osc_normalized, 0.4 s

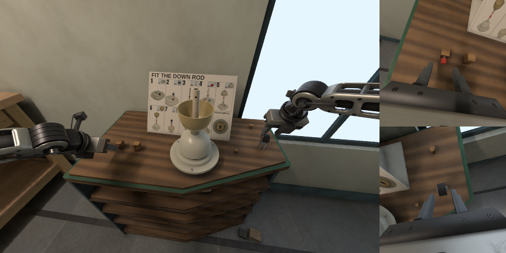R 542 -296 122, 38 -3 -93, -7 -100 0, 40. L 467 345 79, 60 -5 -80, -7 -100 0, 48. Base. Head 3 38. Camera 126 5 464, 79 4 -62, 5 -100 0

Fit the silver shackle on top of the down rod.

[0.076, 0.003, -0.202, 0.000, 0.000, 0.000, 0.09, 0.109, -0.016, -0.150, 0.000, 0.000, 0.000, 0.13, 0.000, 0.000, 0.000, 0.000, 0.000]
